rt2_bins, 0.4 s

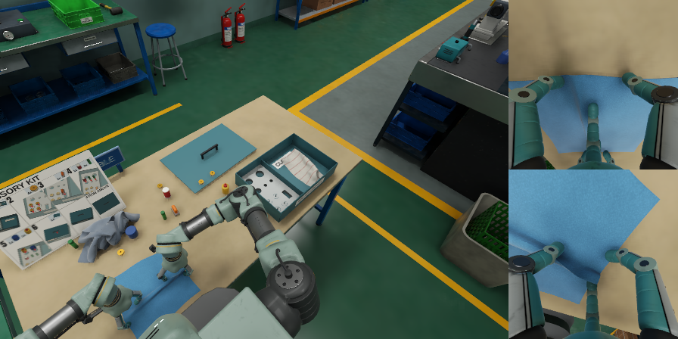R 431 -93 16, 1 4 -100, -7 -100 -4, 62, tips 0 -56 147, 26 14 146, -27 13 146. L 436 108 16, 0 -5 -100, 90 44 -2, 74, tips 0 56 147, 45 -30 146, -22 -13 147. Base. Camera 10 -28 1062, 44 -47 -77, -68 -73 5

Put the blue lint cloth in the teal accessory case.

0 127 126 128 128 128 128 159 128 128 128 125 125 129 133 125 129 128 131 128 128 128 128 130 128 128 128 128 128 128 133 131 128 128 128 128
